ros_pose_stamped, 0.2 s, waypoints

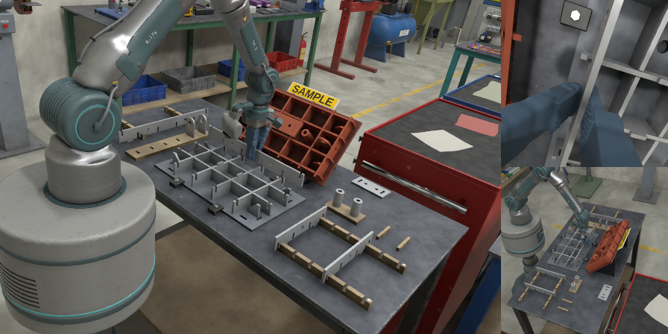R 548 -158 68, 1 0 -100, -97 25 -1, 6. Base. Camera -545 -656 692, 80 36 -49, 47 -88 12
pose: {position: {x: 0.5477, y: -0.1580, z: 0.0682}, orientation: {x: -0.612, y: 0.791, z: -0.002, w: 0.002}}
gripper: {position: 0.0055}
base: {forward: 0.0000, left: 0.0000, turn_left: 0.000}

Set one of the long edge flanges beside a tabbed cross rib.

pose: {position: {x: 0.5498, y: -0.1586, z: 0.0681}, orientation: {x: -0.612, y: 0.791, z: -0.002, w: 0.002}}
gripper: {position: 0.0000}
base: {forward: 0.0001, left: 0.0002, turn_left: 0.000}
